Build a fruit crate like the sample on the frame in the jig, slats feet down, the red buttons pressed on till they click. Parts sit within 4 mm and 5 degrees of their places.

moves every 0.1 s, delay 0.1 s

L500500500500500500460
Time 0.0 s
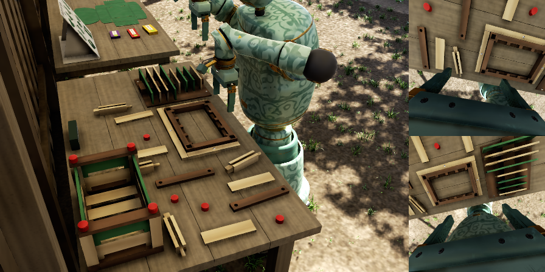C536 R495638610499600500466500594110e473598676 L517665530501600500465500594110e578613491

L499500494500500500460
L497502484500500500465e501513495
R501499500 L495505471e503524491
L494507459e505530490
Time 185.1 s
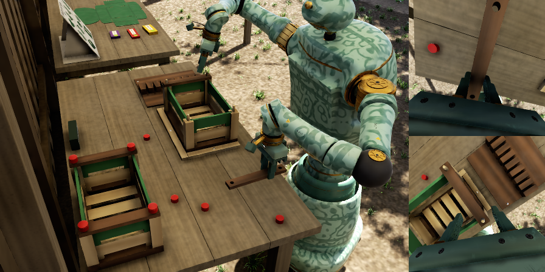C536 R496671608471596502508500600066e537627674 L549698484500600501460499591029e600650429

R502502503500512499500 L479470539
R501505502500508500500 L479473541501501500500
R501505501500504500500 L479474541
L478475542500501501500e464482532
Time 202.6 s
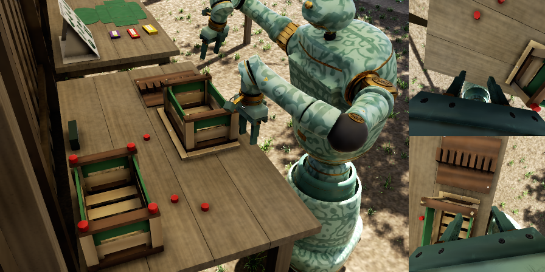C536 R505662616480596519570501571066e538621673 L534671489500600500454500589050e584630438

B507481485
L499499503500500499500 B511467475
B515456467
B517449462
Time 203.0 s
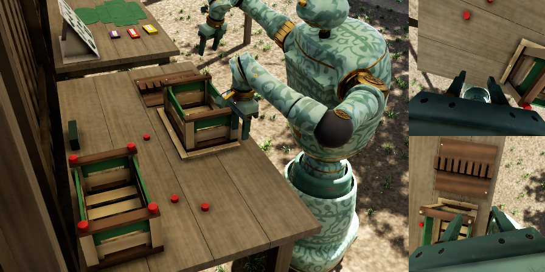C536 R502662627481596520573500568066e537621683 L526671498500600501458499591050e574630447

B518444458
B518444458
B518447460
B516455466
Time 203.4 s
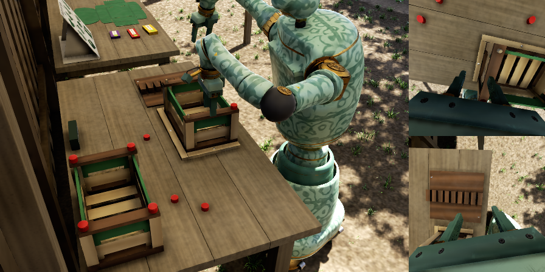C536 R495662662483596522581501559066e537621714 L503671532501600500469500595050e545630474

B512466474
B507478483
hold
hold
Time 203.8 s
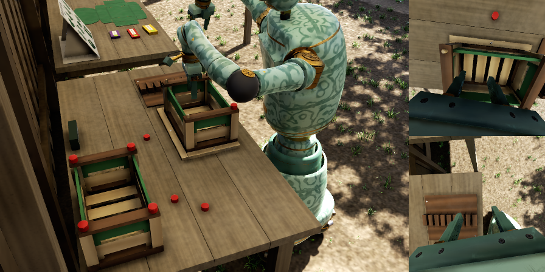C536 R493662687485596523586501552066e540621734 L490671556501600500477500597050e527630495

hold
hold
hold
hold
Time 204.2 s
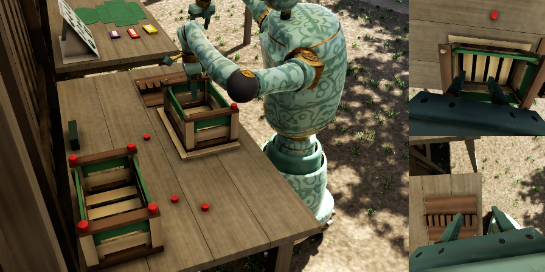C536 R494662686485596523586501552066e540621734 L491671556501600500477500597050e527630495

hold
hold
L500500500
hold
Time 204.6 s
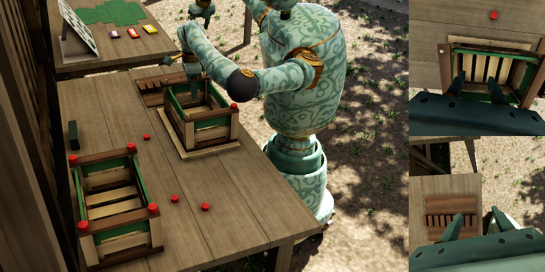C536 R494662687485596523586501552066e540621734 L491671556501600500477500597050e527630495

L501497499
L501489498
L499482493
L497481479500499500500
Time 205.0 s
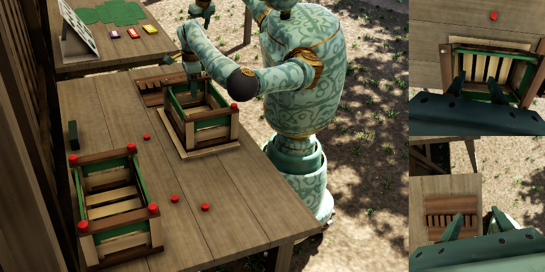C536 R494662687485596523586501552066e540621734 L491669556501600500477500597050e528629495

L495485464
L494494454500499500500
L493503450500498500500
L492509448500498500500e520516480
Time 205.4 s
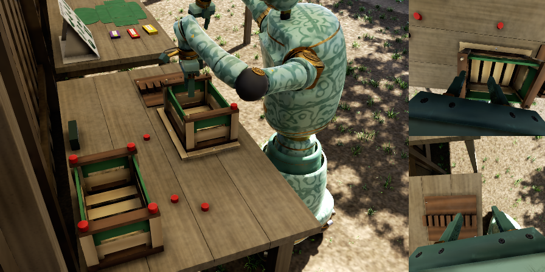C536 R494662687485596523586501552066e540621734 L489663545501600501476500597050e534627489

L492512450500498500500e518518483
L493514450499498500500e516517486
L493515451499498500500
L493517451499498500500
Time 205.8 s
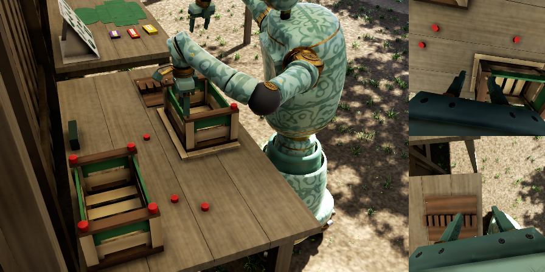C536 R494662687485596523586501552066e540621734 L484668520501600501473499596050e542634482

L493519452499498501500
L493521453500498501500
L493522454500498500500
L493523454499498500500
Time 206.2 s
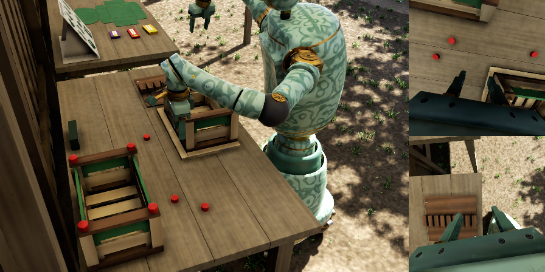C536 R494662687485596523586501552066e540621734 L481677499501600501470499596050e548640478

L493526456499498501500
L494529459499498501500
L494532462499498501500
L495535471
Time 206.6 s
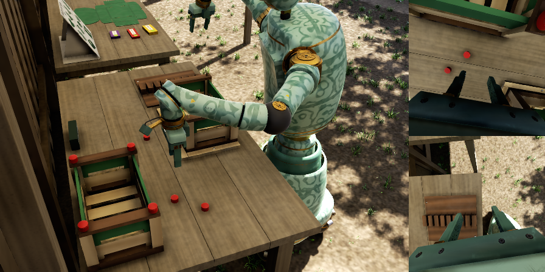C536 R494662687485596523586501552066e540621734 L478688480501600501468499595050e549646477

L496536480
L497529491
L498520498
L499512500500499500500
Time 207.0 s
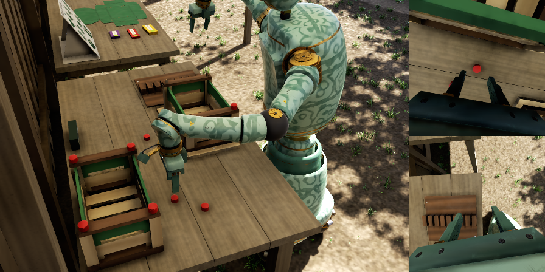C536 R494662687485596523586501552066e540621734 L476701470501600501467500594050e548652478

L500507500
L500503501
hold
L501499500
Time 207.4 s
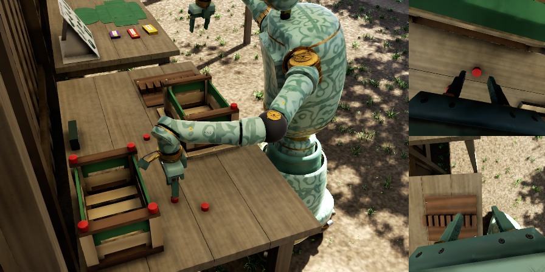C536 R494662687485596523586501552066e540621734 L476707470501600501466499594050e548654479

hold
L501502500
L502511501
L503519502
